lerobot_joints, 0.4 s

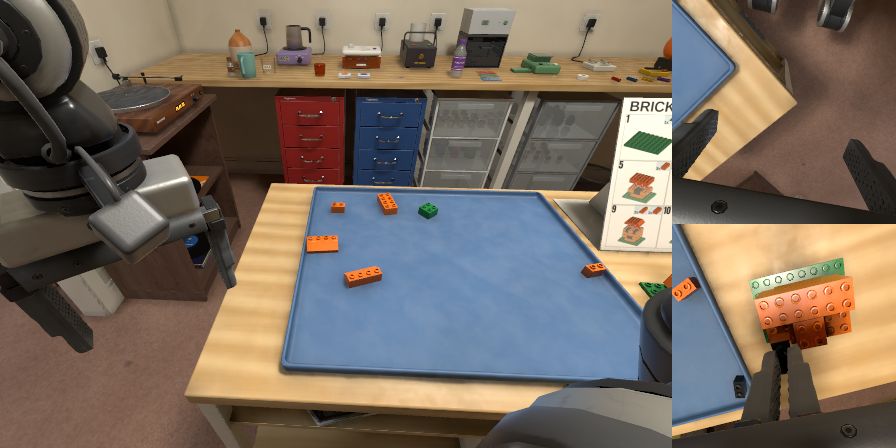R joints 64 129 -85 76 -70 80 -14, 45 -708 916, 1 0 -100, -65 -76 0, 8. L joints 98 13 -76 105 -78 103 -86, 342 -9 997, 0 0 -100, 0 100 0, 110. Torso joints 338. Base. Camera 112 -47 1223, 65 -43 -62, -55 -84 0
{"right_j1.pos": 64.4, "right_j2.pos": 129.5, "right_j3.pos": -84.6, "right_j4.pos": 75.9, "right_j5.pos": -70.3, "right_j6.pos": 79.8, "right_j7.pos": -13.7, "right_grip.pos": 8, "left_j1.pos": 98.1, "left_j2.pos": 13.3, "left_j3.pos": -76.3, "left_j4.pos": 104.7, "left_j5.pos": -78.1, "left_j6.pos": 102.8, "left_j7.pos": -86.3, "left_grip.pos": 100, "t1.pos": 338.0, "forward.pos": 0.0, "left.pos": 0.0, "turn_left.pos": 0.0}

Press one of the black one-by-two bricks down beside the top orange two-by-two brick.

{"right_j1.pos": 65.0, "right_j2.pos": 129.2, "right_j3.pos": -86.6, "right_j4.pos": 75.7, "right_j5.pos": -70.7, "right_j6.pos": 78.1, "right_j7.pos": -13.9, "right_grip.pos": 0, "left_j1.pos": 98.1, "left_j2.pos": 13.2, "left_j3.pos": -76.3, "left_j4.pos": 104.7, "left_j5.pos": -78.1, "left_j6.pos": 102.8, "left_j7.pos": -86.3, "left_grip.pos": 100, "t1.pos": 338.0, "forward.pos": 0.0, "left.pos": 0.0, "turn_left.pos": 0.0}
